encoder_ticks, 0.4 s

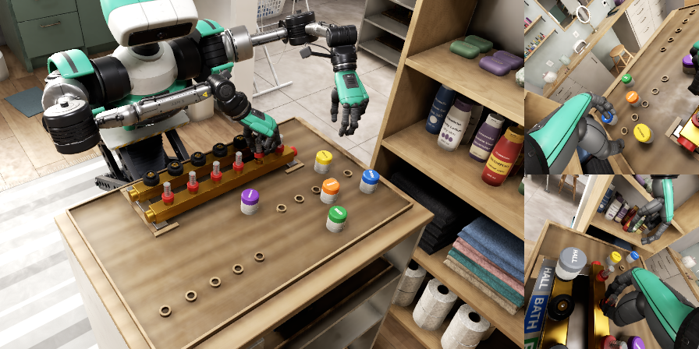R joints 121 21 -87 100 92 -61 23, 481 120 960, 0 0 -100, 49 87 0, 13, tips 17 33 124, 23 59 124, 6 63 125, -10 43 56, -22 42 51. L joints 136 70 -97 98 97 -73 11, 574 307 1023, 0 -1 -100, -94 33 0, 47, tips 15 -16 124, 24 -78 125, 6 -78 125, -10 -40 66, -21 -39 59. Torso joints 132. Base. Camera 1216 -487 1707, -57 49 -66, 60 80 6
3430,2281,1056,3190,3090,1358,2312,13,17,33,124,23,59,124,6,63,125,-10,43,56,-22,42,51,3600,2845,945,3167,3156,1217,2169,47,15,-16,124,24,-78,125,6,-78,125,-10,-40,66,-21,-39,59,132,0,0,2048

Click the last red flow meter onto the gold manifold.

3429,2285,1054,3200,3085,1359,2319,1,13,45,120,23,57,123,6,52,121,-10,43,56,-22,42,51,3600,2844,945,3166,3156,1217,2169,48,16,-15,124,24,-79,125,6,-78,125,-10,-40,66,-21,-39,60,132,0,0,2048
